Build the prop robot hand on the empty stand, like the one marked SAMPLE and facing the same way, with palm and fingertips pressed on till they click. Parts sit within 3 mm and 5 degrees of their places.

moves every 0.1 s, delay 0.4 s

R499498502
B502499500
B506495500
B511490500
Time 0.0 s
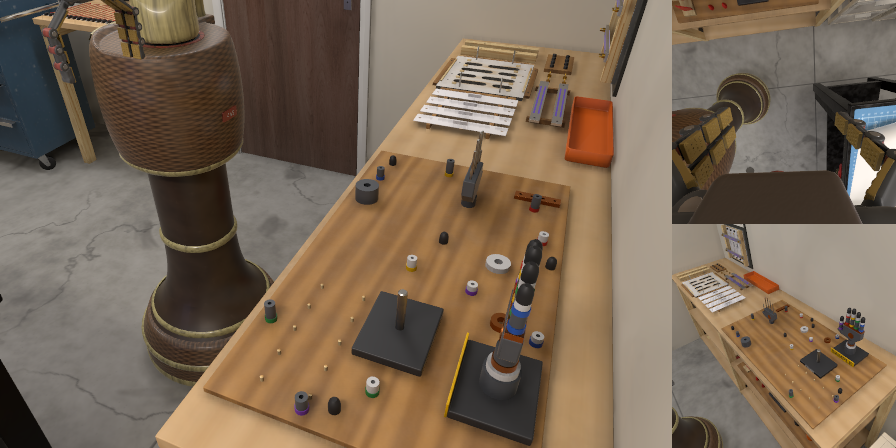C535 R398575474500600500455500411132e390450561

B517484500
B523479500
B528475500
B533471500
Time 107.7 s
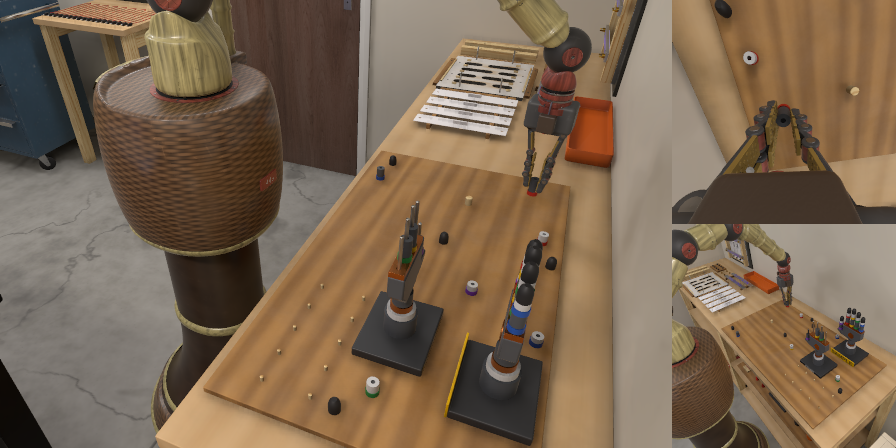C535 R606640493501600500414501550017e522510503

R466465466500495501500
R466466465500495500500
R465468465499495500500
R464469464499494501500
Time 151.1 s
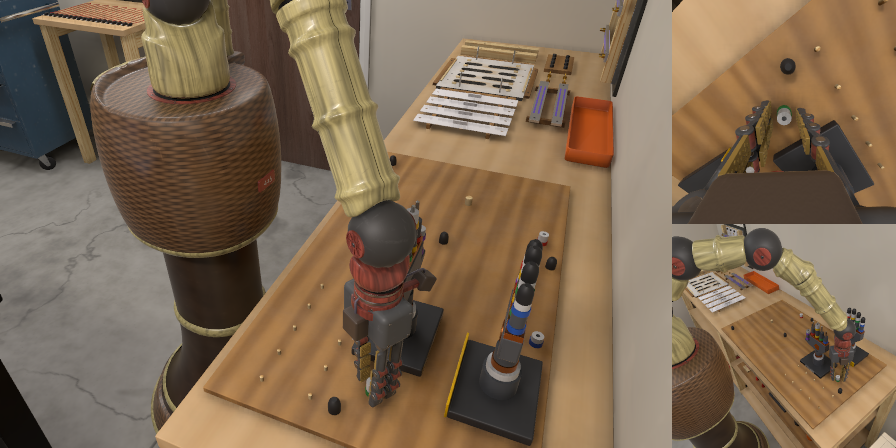C535 R515660375500600500443500582032e477510432

hold
R500488501
R500475501
R500459501
R499451503500499500500
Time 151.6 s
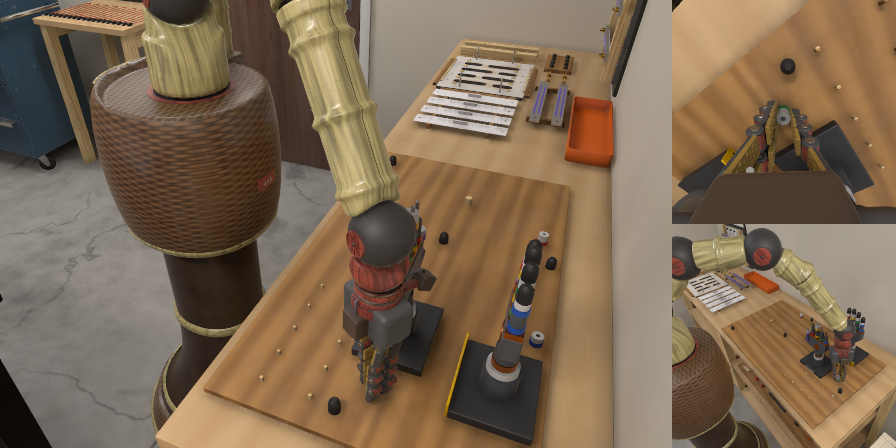C535 R515660375500600500443500582017e477510432

R500445504500497500500
R502443506500495500500
R504442508500493500500
R504443511501491500500
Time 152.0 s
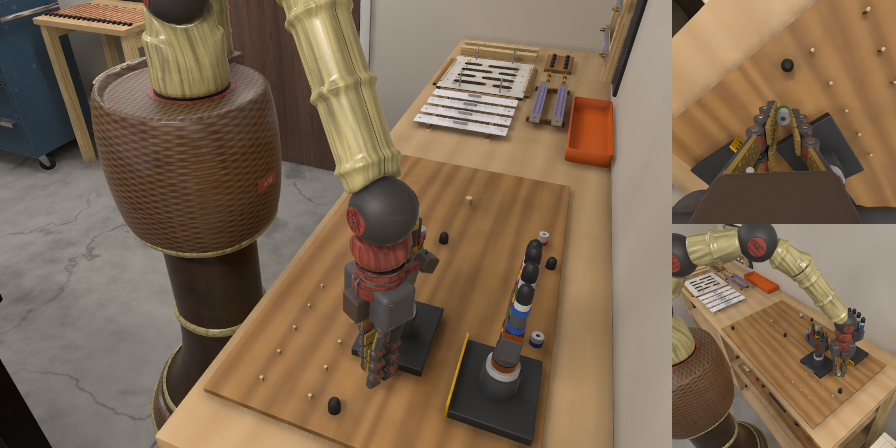C535 R515649375500600500443500582017e475504434

R505444514501489501500
R507445516500488501500
R508445519500488500500
R509446522501488500500
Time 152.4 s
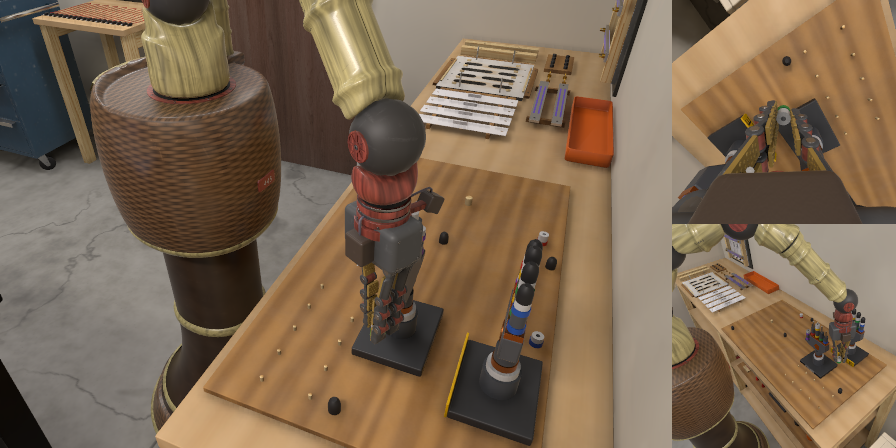C535 R516627378501600499436501577017e471489441

R511449527501489500500
R513455531501490501500
R515469534500491501500
R515484534501493500500
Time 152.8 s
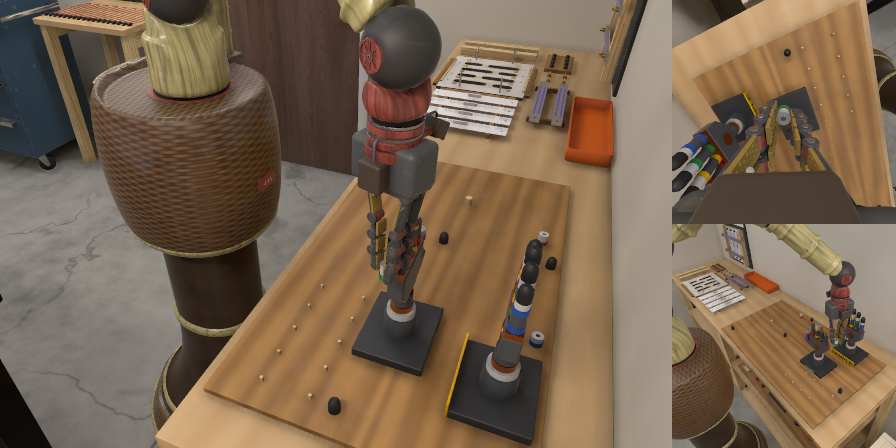C535 R518605384501600499425501566017e467475452

R511499527501496500500
R506505516501498500500
R502505507
hold
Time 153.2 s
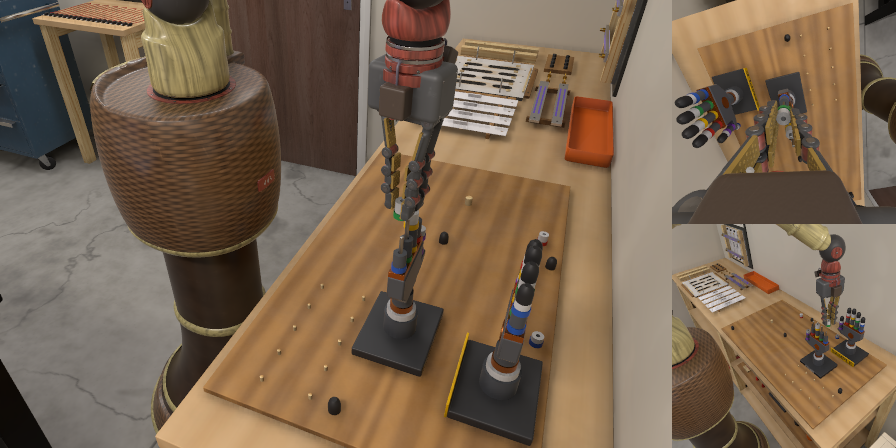C535 R524590397500600499416501555017e465465463

R499498501
hold
hold
hold
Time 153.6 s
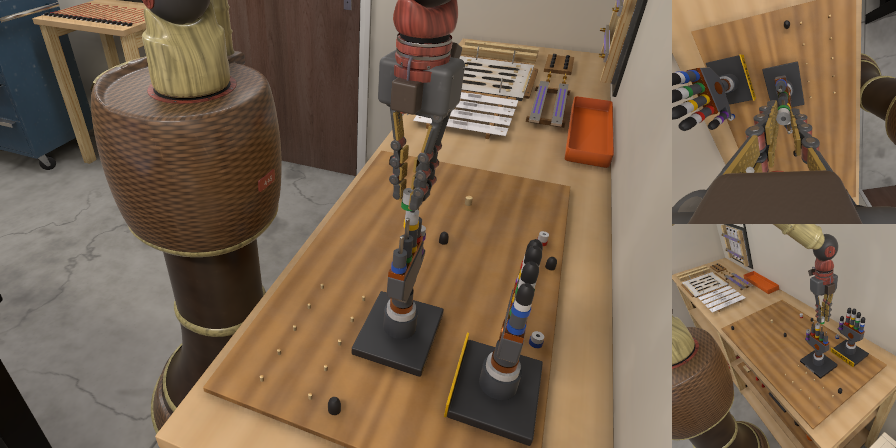C535 R526591402500600500415500552017e466464466

R499504501
R499509501
R499510501
R500507501
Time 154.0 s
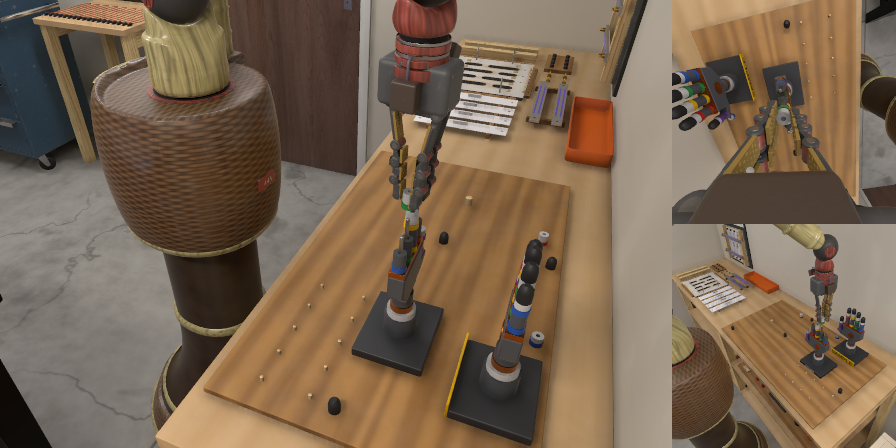C535 R526591403500600500415500552017e466464466

R499505501
R499505502
R499505502
R499504502
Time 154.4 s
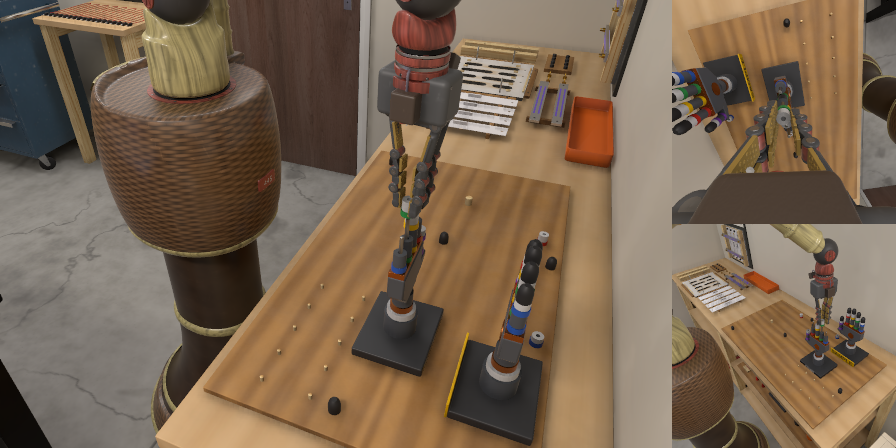C535 R526595402500600500415500552017e467466465

R499502501
hold
hold
hold
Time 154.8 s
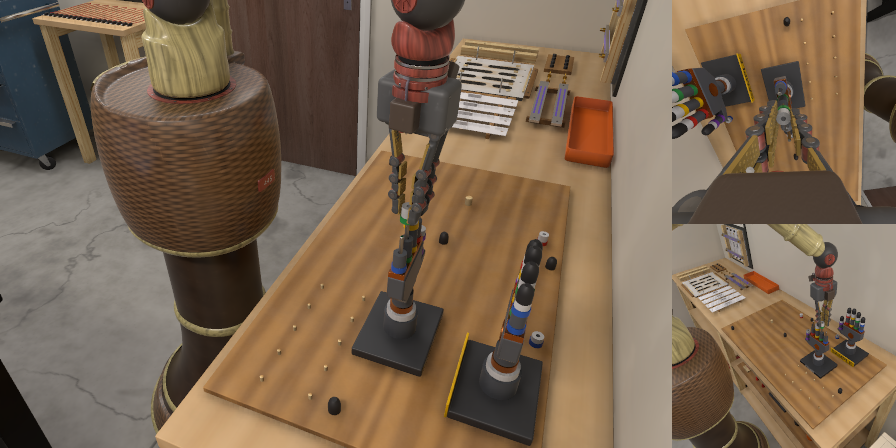C535 R526598403500600500415500552017e468467464

R500507501
R500515501
R499517502
R499511501500500500512
R499505501
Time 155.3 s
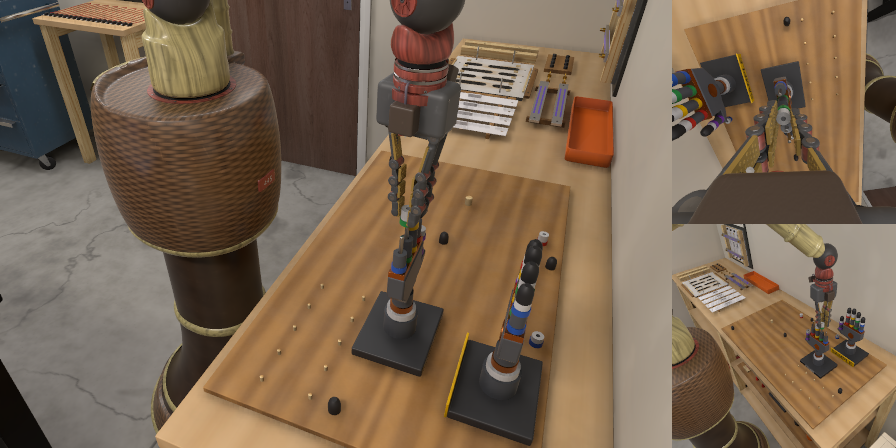C535 R526598402501600500415500552017e468467464

hold
hold
hold
hold
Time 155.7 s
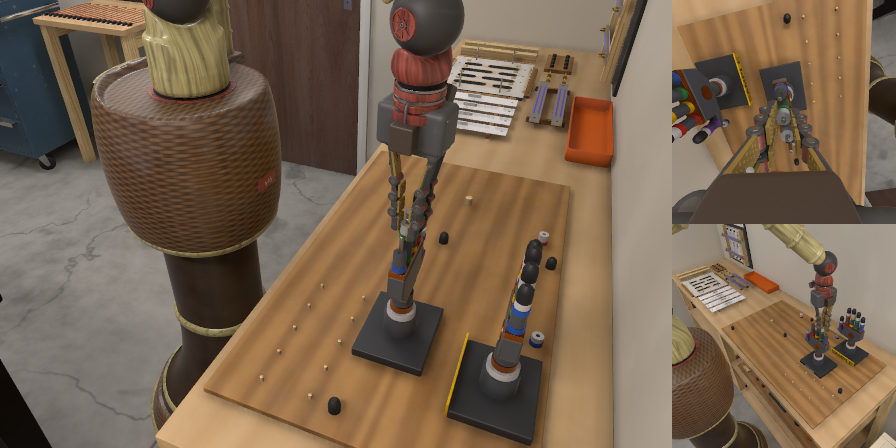C535 R526605402500600501415500552017e470470462

hold
hold
R499486502
R500473503
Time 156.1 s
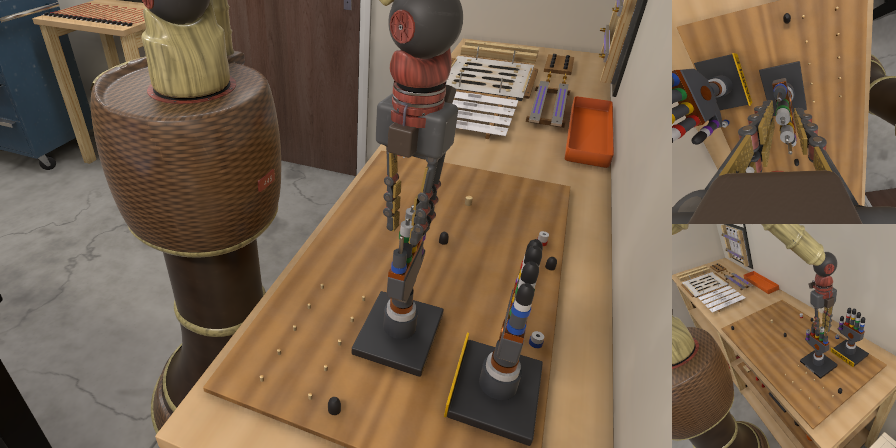C535 R526605402500600500415500552029e470470462

R507461507
R515461514500500500505
R529475524
R540495533
R545512537
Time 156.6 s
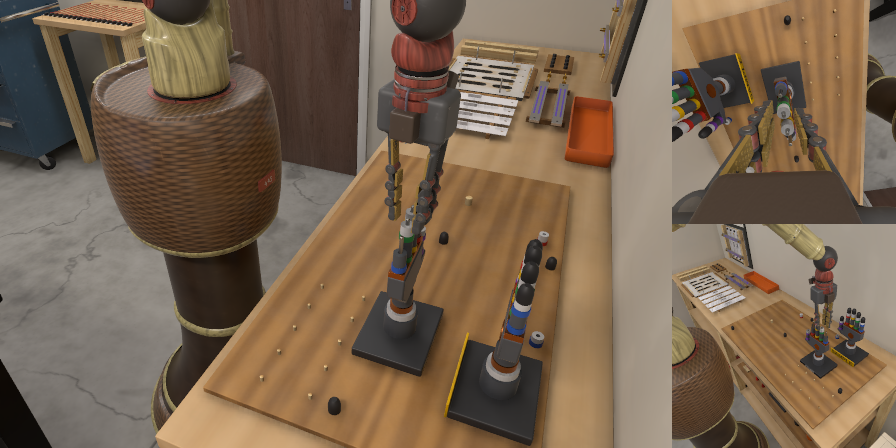C535 R526599403501600500415500552029e468468463

R545518536
R542521536
R540522536
R539524535500500499500
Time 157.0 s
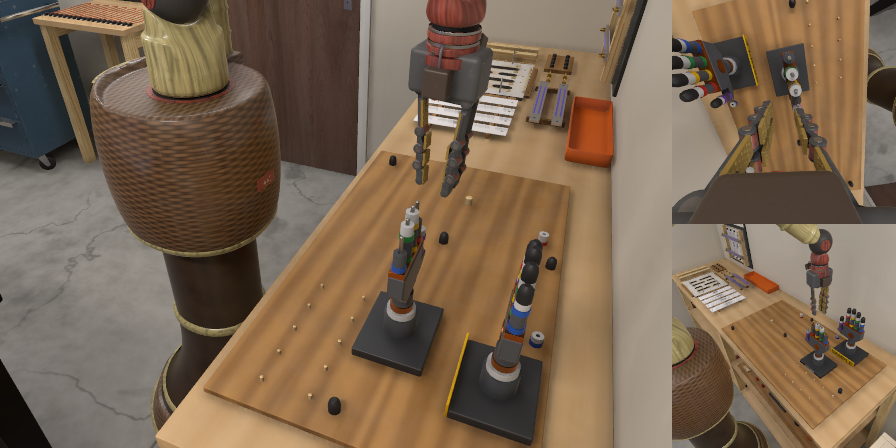C535 R539591413500600500415500552032e471465470

R540526534
R540528533
R540529532
R539529532
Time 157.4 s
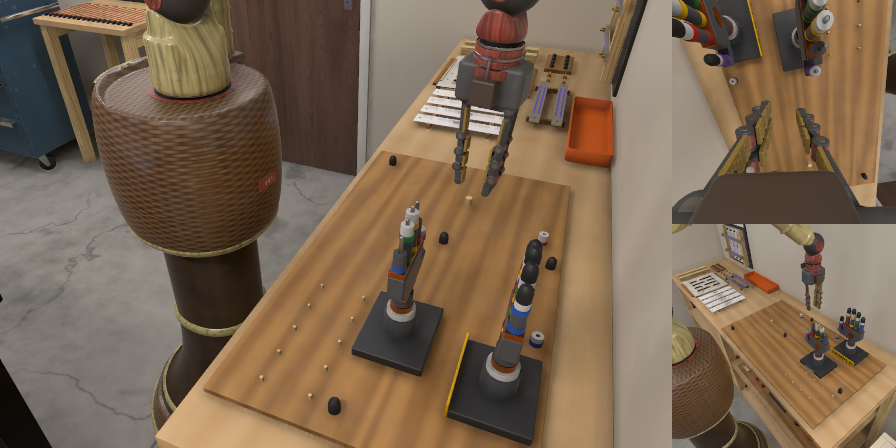C535 R557601428500600500415500552034e482471473

R538529532
R537530531
R536531530
R536533530
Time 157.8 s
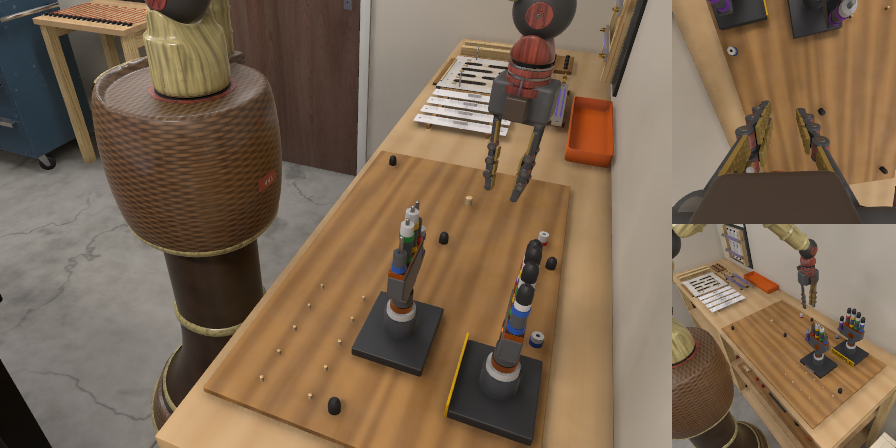C535 R574613441499600500415500552034e495480477

R536534529
R535536528
R532537527
R528536523
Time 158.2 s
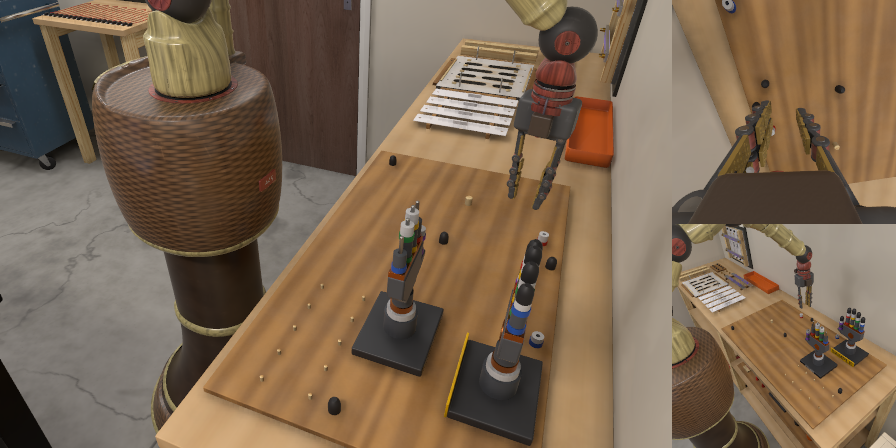C535 R589626454499600500415499552034e508493482

R522534518
R513526511
R505518505
R501507501
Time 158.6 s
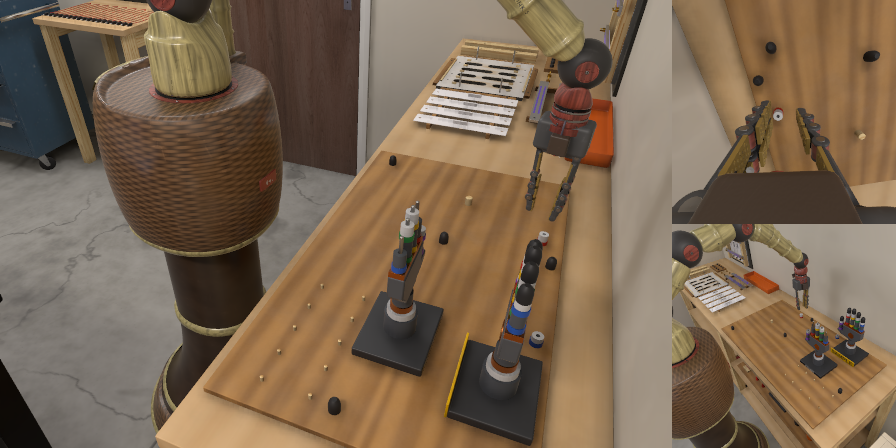C535 R604641466499600500415499552034e519509487

hold
R498498499
hold
hold
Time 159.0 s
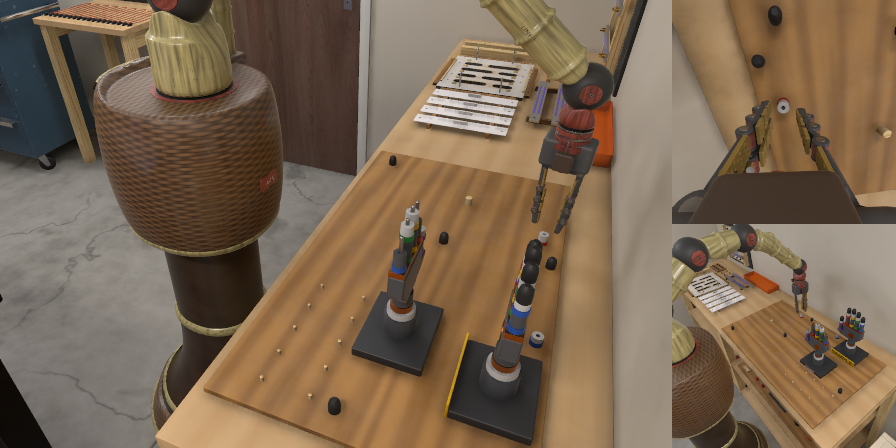C535 R610651471500600500415500552034e525521490

hold
R498498499
R498498498
hold
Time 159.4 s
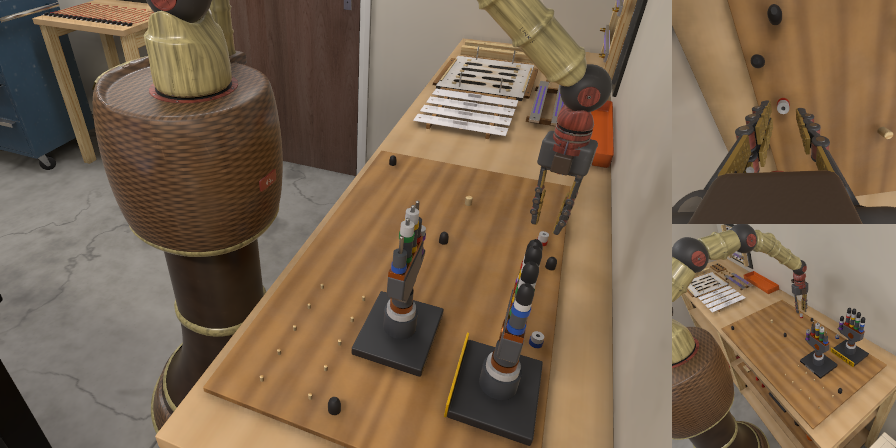C535 R610651471500600500415500552034e525522490

hold
hold
R498505500
R498511500
R498516500
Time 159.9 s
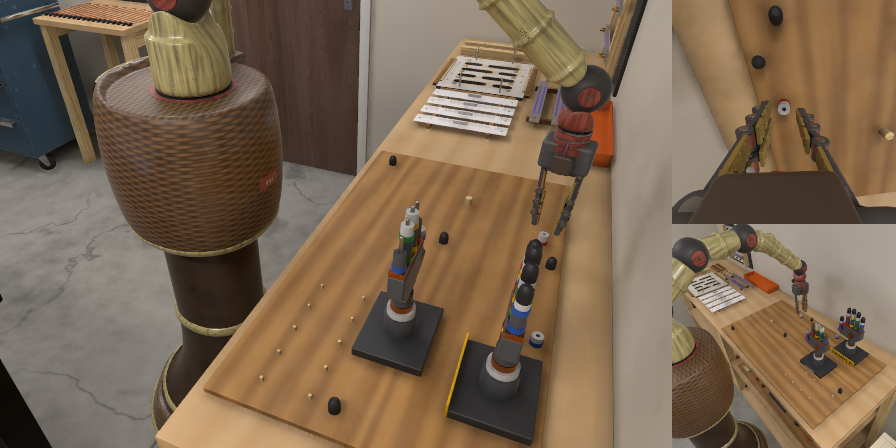C535 R610651470500600500415500552034e525522489

R499513499
R498510499
R498506499
R498502500
hold
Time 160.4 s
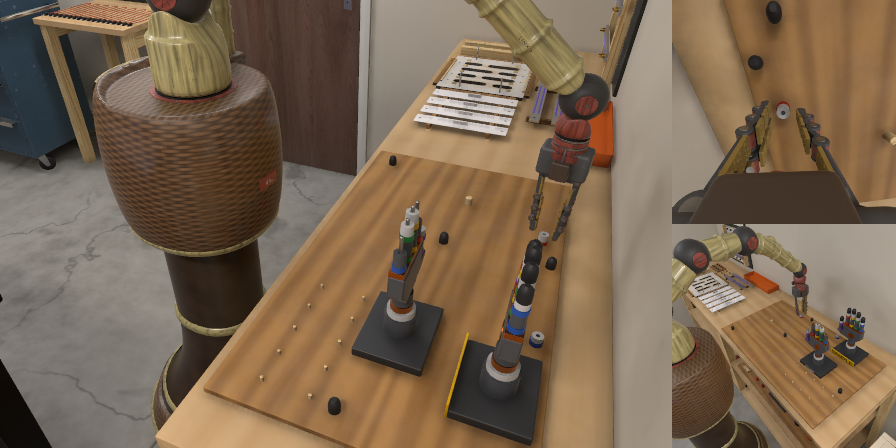C535 R610656470500600500415500552034e526525489

R498498500
R499497500500501500480
hold
R499498500500500500500
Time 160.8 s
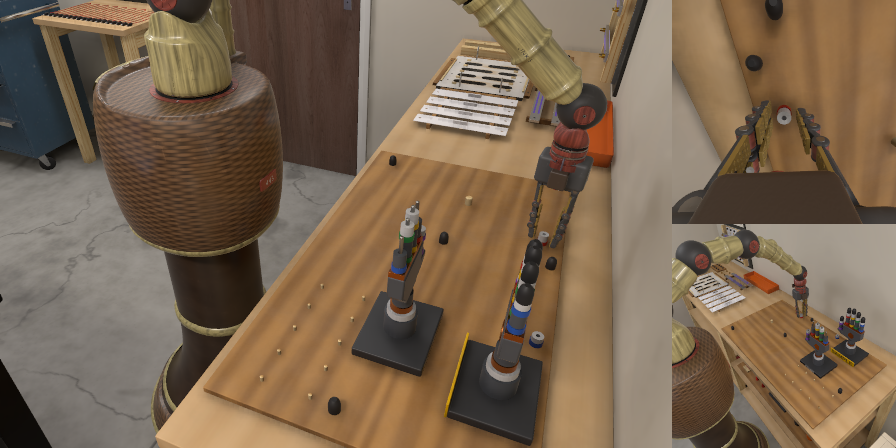C535 R610660470500600500415500552034e526528489

hold
R498498499
hold
hold
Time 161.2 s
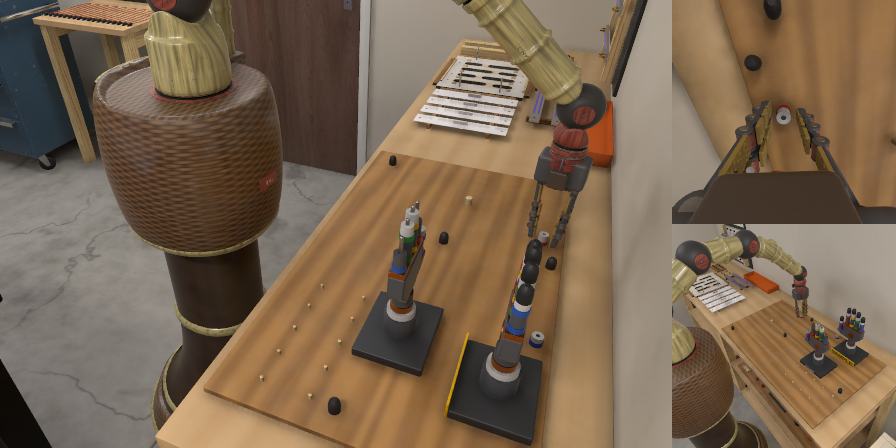C535 R610660470500600500415500553034e526528489

hold
hold
hold
R496487499
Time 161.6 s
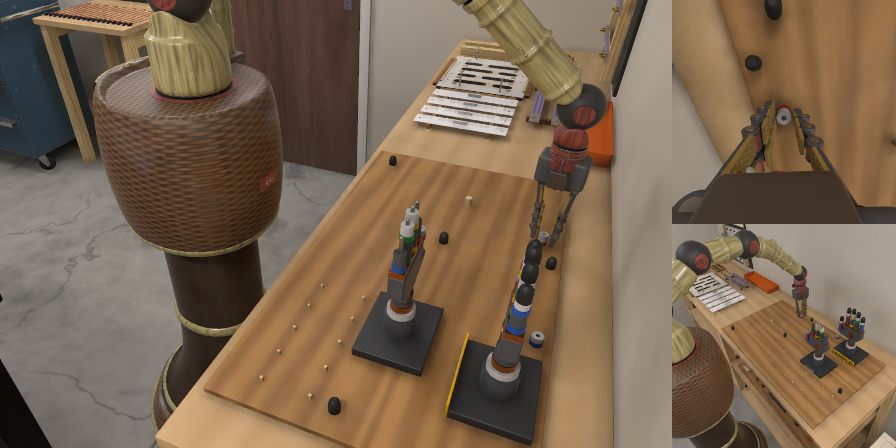C535 R610660470500600500415500553020e526528489

R493476496
R485463490500499500500
R475458484500498500500
R470455479500496500500
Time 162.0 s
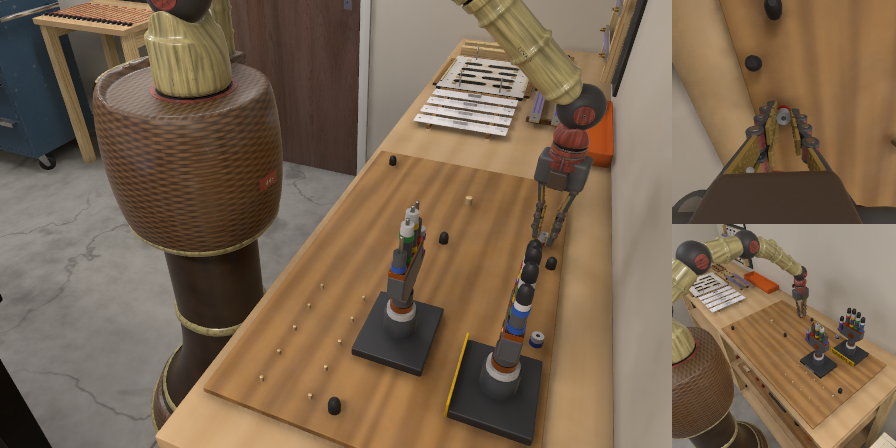C535 R609660470500600500415500553017e526528489

R467455478500495500500
R466456477500495501500
R466457477500495501500
R465458476500494501500
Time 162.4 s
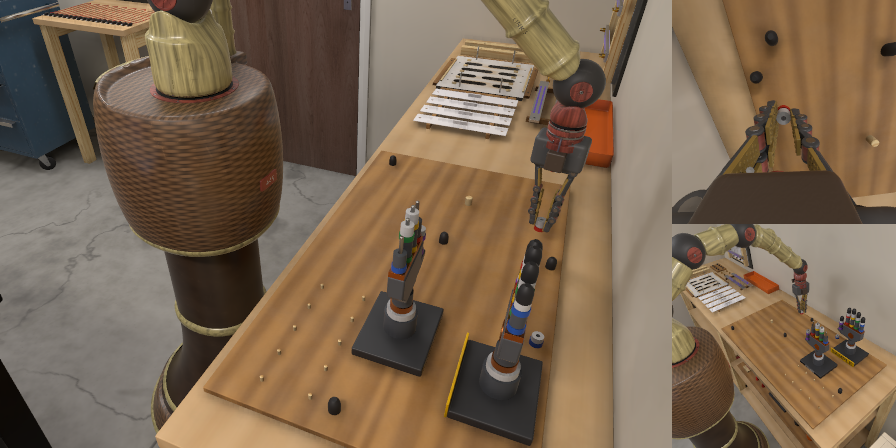C535 R603645466501600500414501551017e521515487

R464459475500494501500
R463459474500494501500
R463460474500493501500
R462461474500493501500
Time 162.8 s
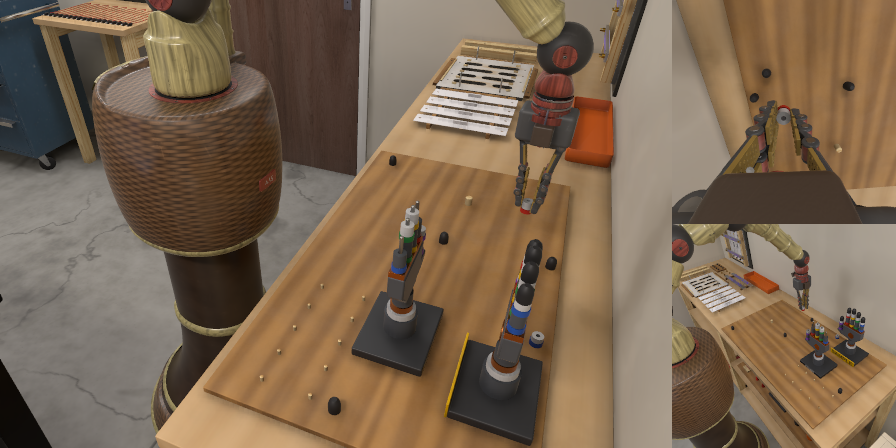C535 R589628456501600500411501545017e511497484

R461463474500493501500
R460464473500494501500
R459466472500494501500
R458469470500494501500
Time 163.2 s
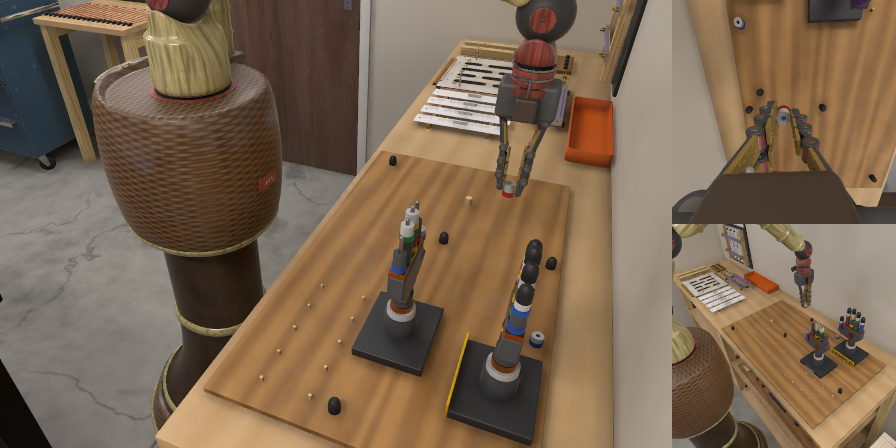C535 R575613446501600500407501536017e498482480

R456473469500494502500
R454479468500495502500
R454484468500495501500
R456492470500496501500
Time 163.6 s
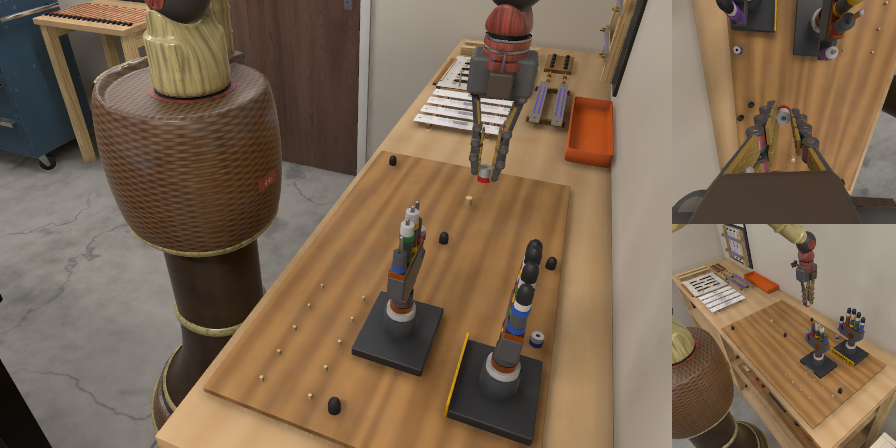C535 R559599435502600500404502528017e485471478

R461497474500497501500
R472501481500498501500
R482500488
R491499495
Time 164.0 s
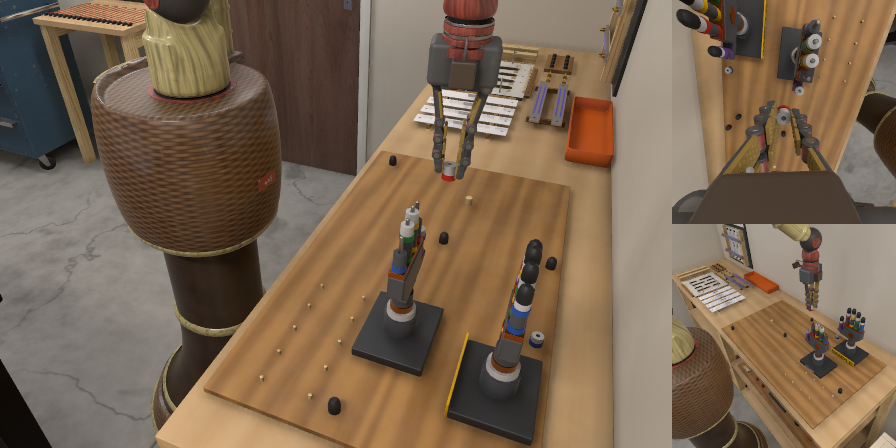C535 R541591422501600500402501521017e473464475

hold
hold
hold
hold
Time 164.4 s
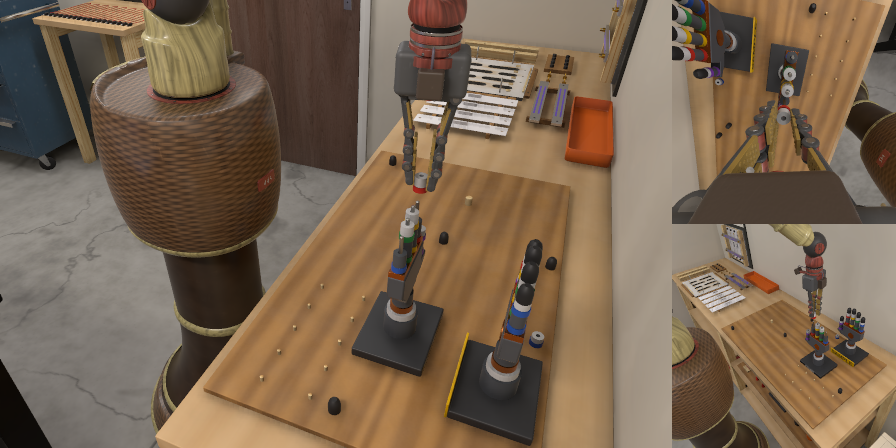C535 R531592414500600500402500519017e467463472

hold
R500499502
hold
hold
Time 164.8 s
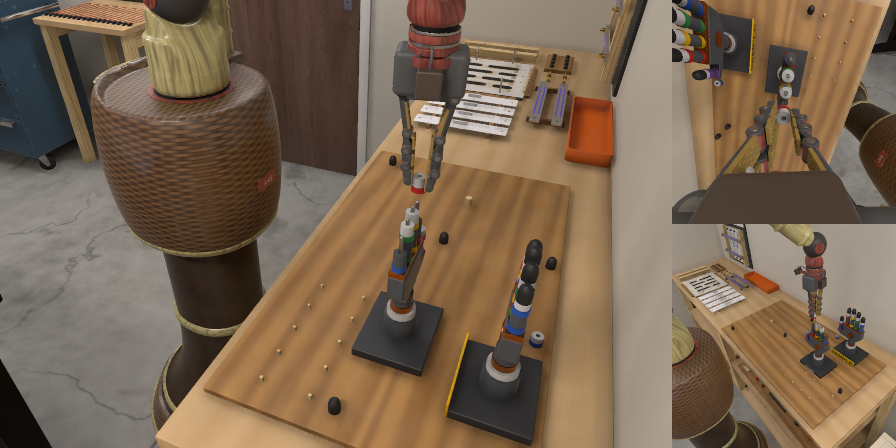C535 R531592414500600500402500519017e467463472

hold
R499503501
R498508501
R498510501
R499508501500499499500
R500505501
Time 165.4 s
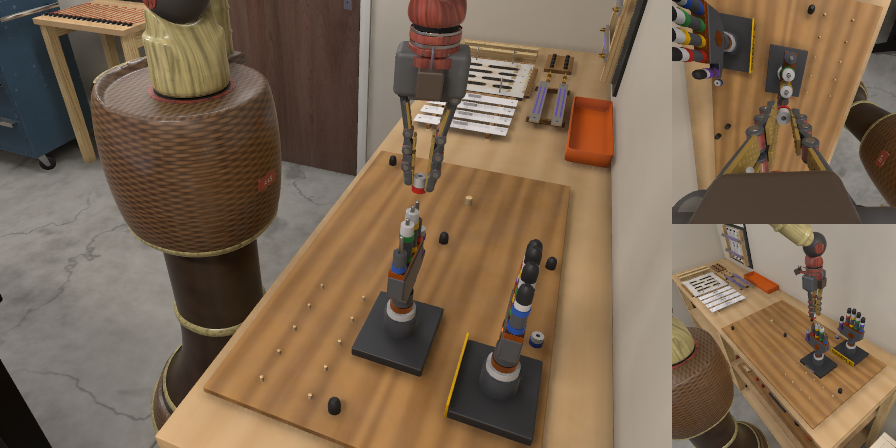C535 R531592414500600500402500519017e467463472

R499504501
R499504501
R499505501
R499503501
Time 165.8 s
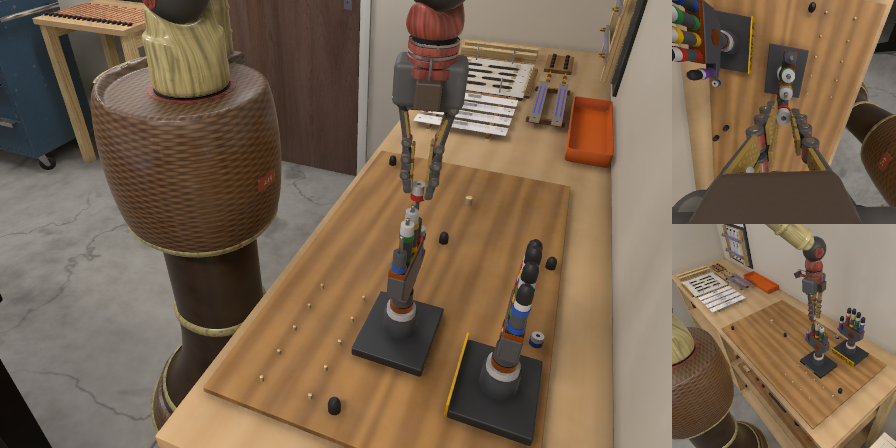C535 R531596414500600500402500518017e468464471

hold
hold
hold
R499507501
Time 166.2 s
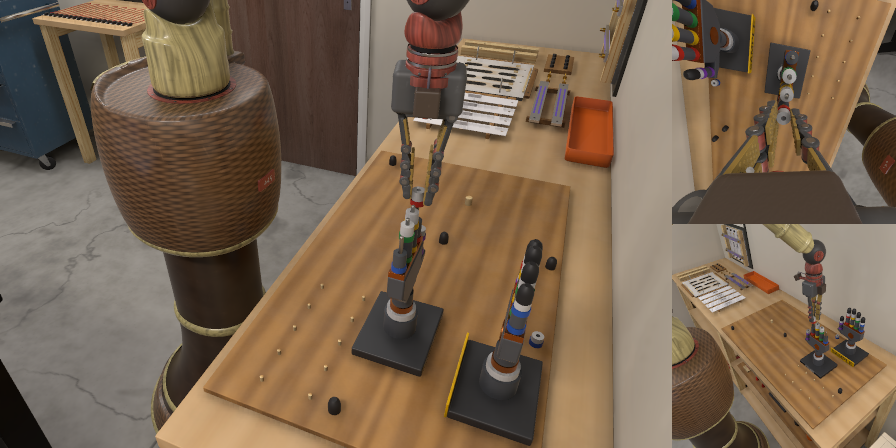C535 R531598415501600500402501518017e469465470

R499515501
R499517501
R499511501500500500512
R499504501
hold
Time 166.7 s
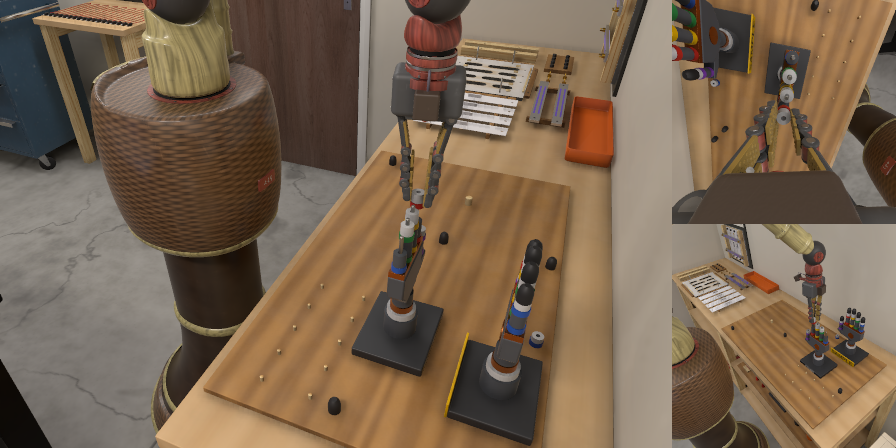C535 R531600414501600500402501518017e470465470

hold
hold
hold
hold
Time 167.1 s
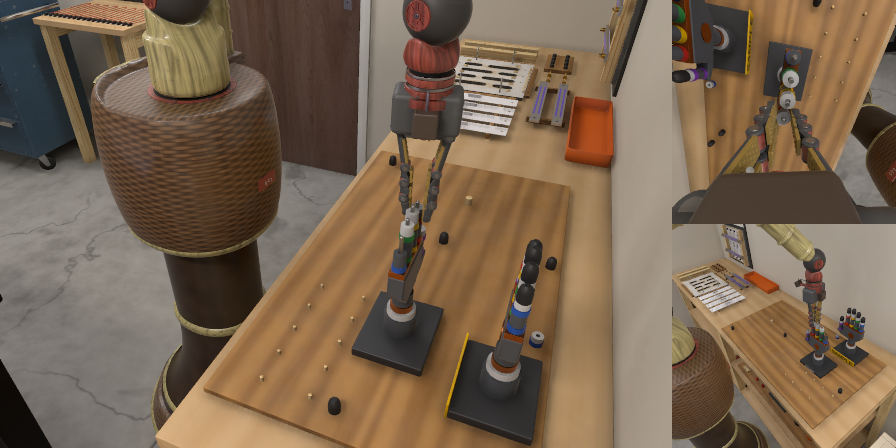C535 R531605414501600500402501518017e471468468

hold
hold
R498488501
R500478500
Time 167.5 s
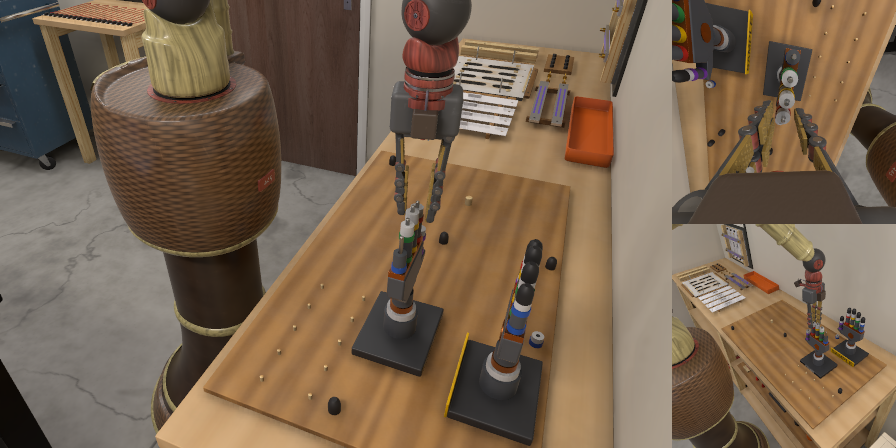C535 R531605414501600500402501518029e471468468

R511470498500501500500
R523471495500502500507
R538481491500503500500
R548494488500503500500
R552505488500503501500
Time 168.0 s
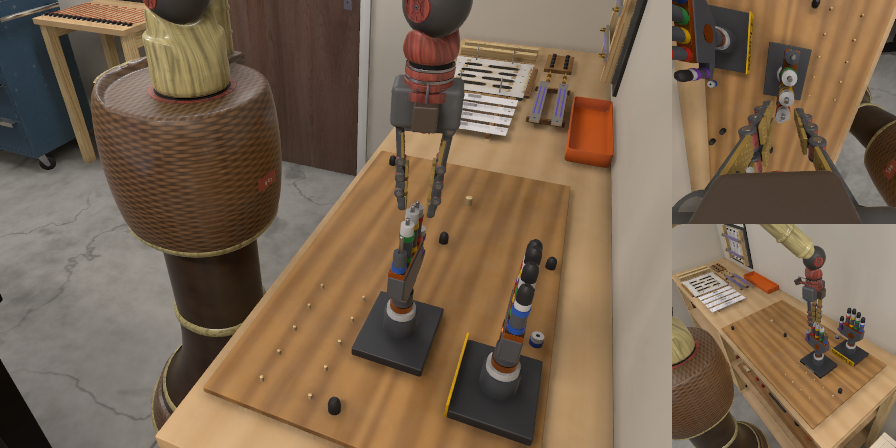C535 R531601414501600500402501518029e470466469

R551511488500504500500
R547517489500504499500
R543523489499504499500
R539530490499504499500
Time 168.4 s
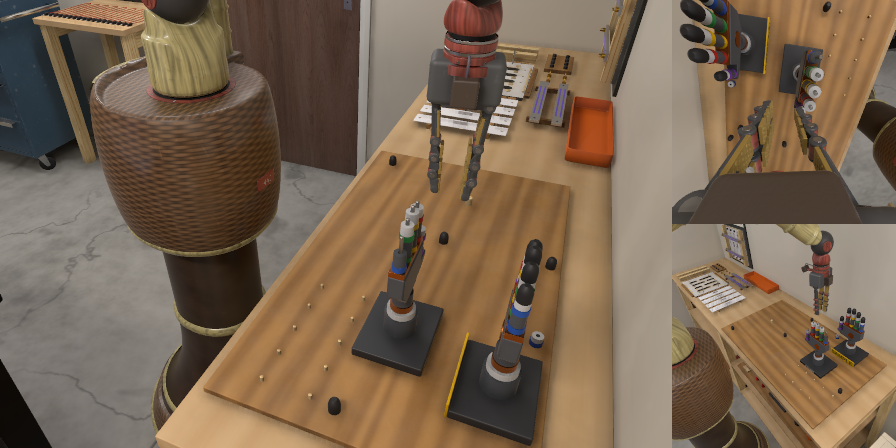C535 R545594411500600500402500521031e477469468

R535537491499504499500
R530542492500504499500
R525546494499504498500
R519548495499504498500
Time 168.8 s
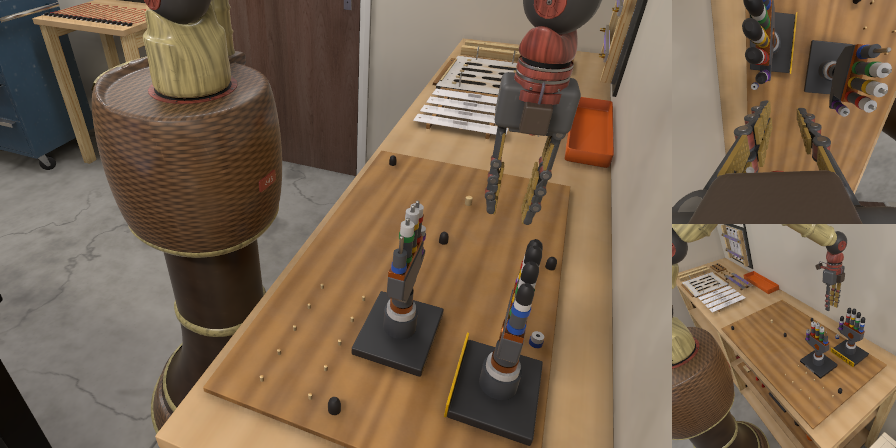C535 R566601406499600501404499526036e491483462

R514550496499504499500
R510551497500503499500
R507551498499503499500
R504545498499503498500
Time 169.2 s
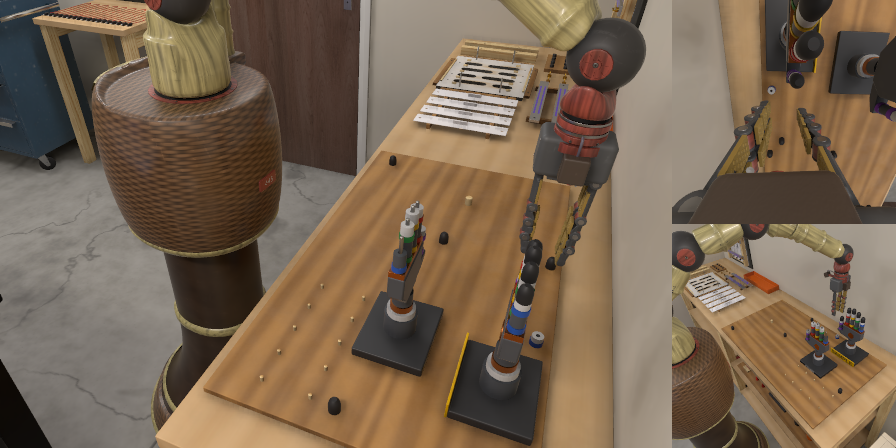C535 R579618403499600501405499532036e502501457

R501536499
R499526500
R498519501
R499510501500501500500
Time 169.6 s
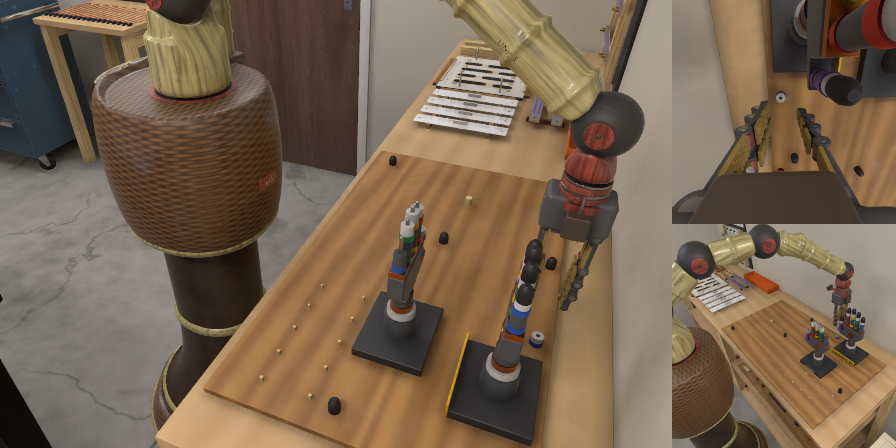C535 R585639401499600501407499537036e509519453

hold
hold
hold
hold
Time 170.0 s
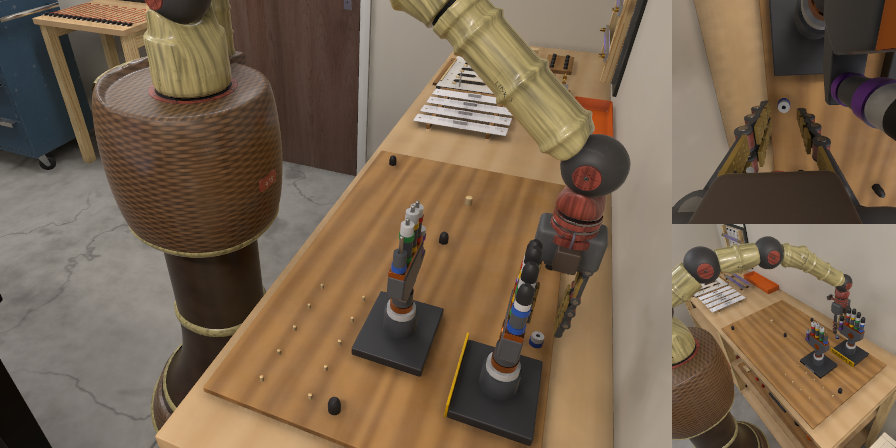C535 R586652401500600500408500538036e511527452

hold
R498505500
R498513500
R498518500
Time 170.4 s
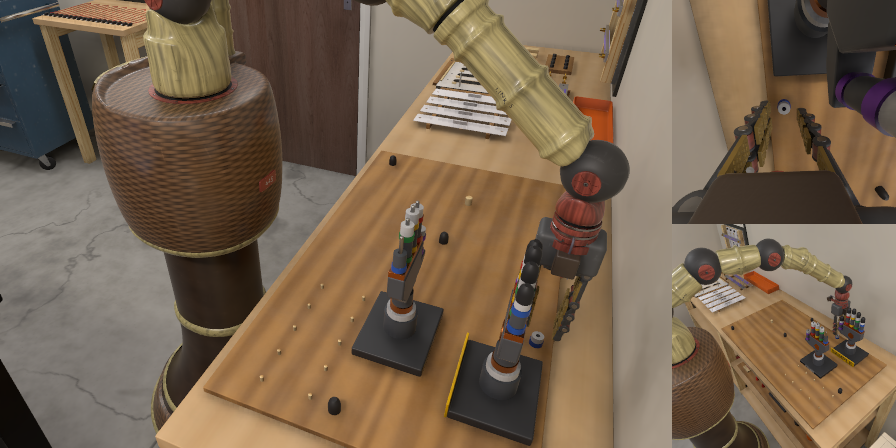C535 R586653401500600500408500539036e511529452

R499517500
R498513501
R498507502
R498502501
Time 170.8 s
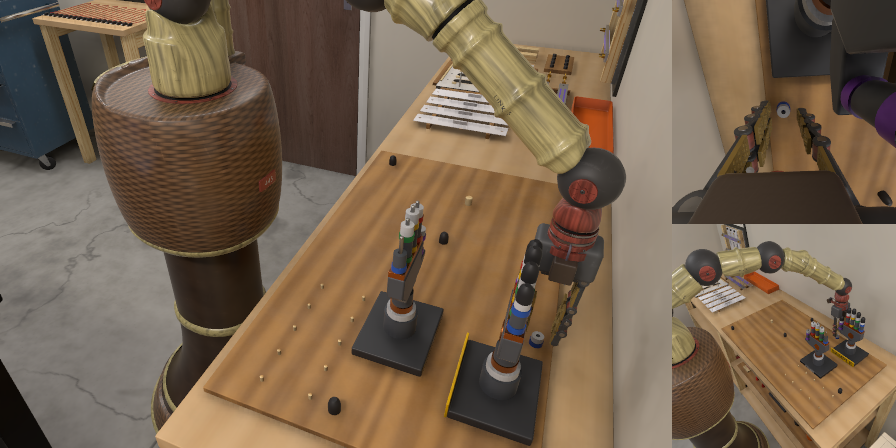C535 R586656401500600500408500539036e511531451

hold
hold
R499498501499500499481
hold
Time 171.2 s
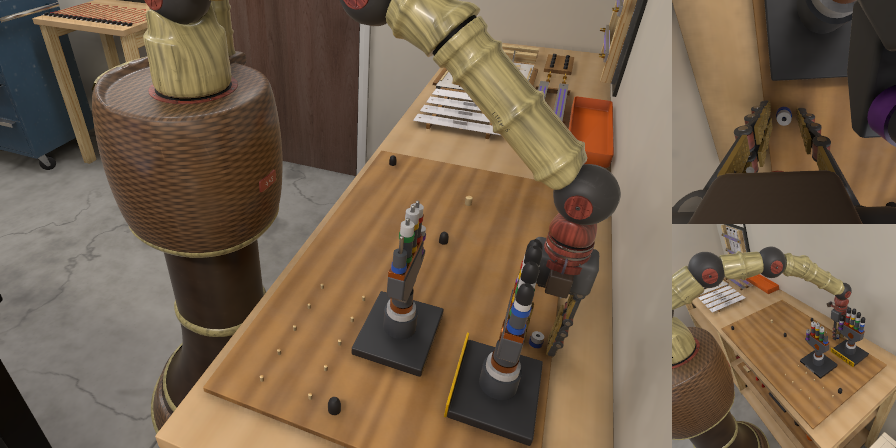C535 R586662401500600500408500539036e512536451

R499498501500500500500
hold
hold
hold
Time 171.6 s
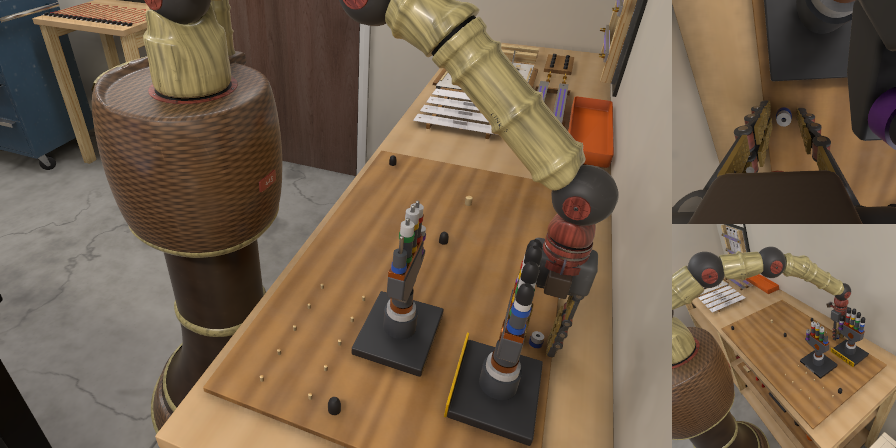C535 R586662401500600500408500539036e512536451

hold
hold
R499486501
R499473501
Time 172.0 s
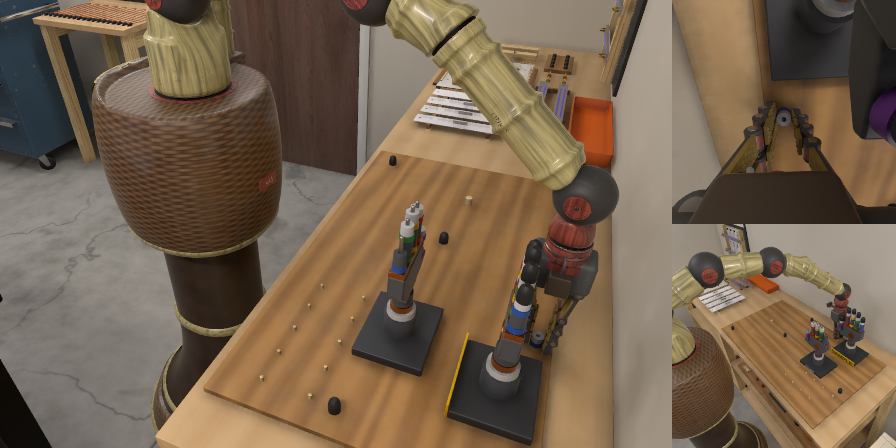C535 R586662400500600500408500539020e512536451

R499456501
R497448503
R497441503
R496440503500502500500
R494440503500503500500
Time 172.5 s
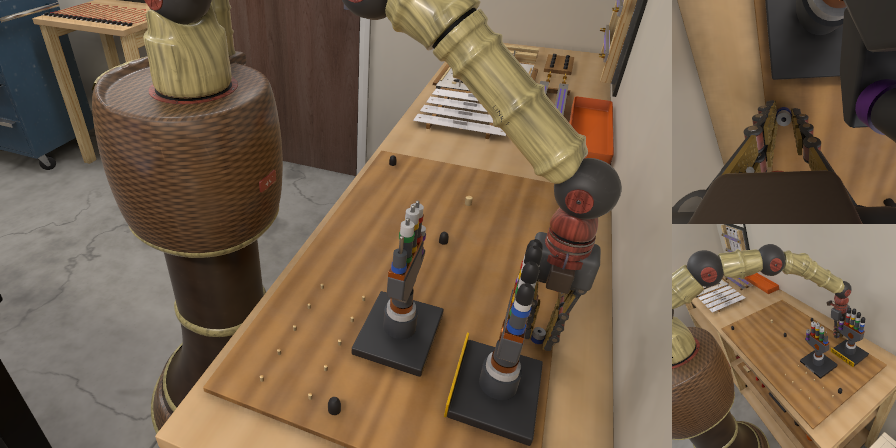C535 R586657400500600500408500539020e512532451

R490441504501503501500
R484442504501503501500
R477444504501504501500
R467449502500505500500
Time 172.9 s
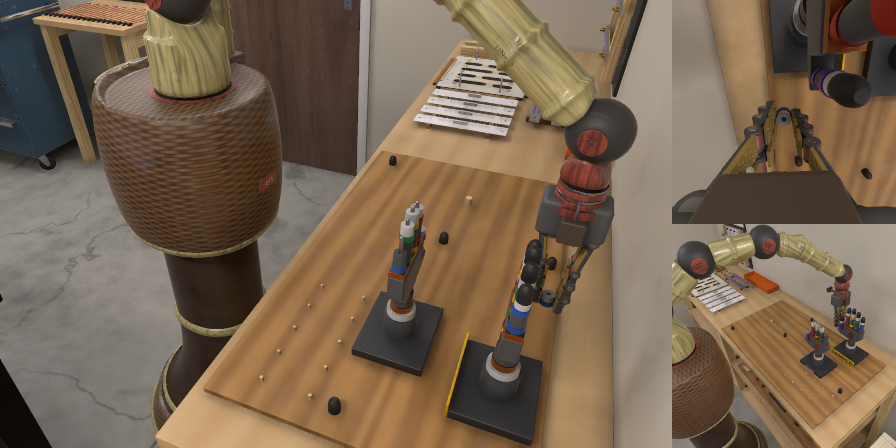C535 R585636401501600499408501540020e508515454

R459456501500505501500
R451465498501504501500
R448472495501504501500
R444480492501504501500
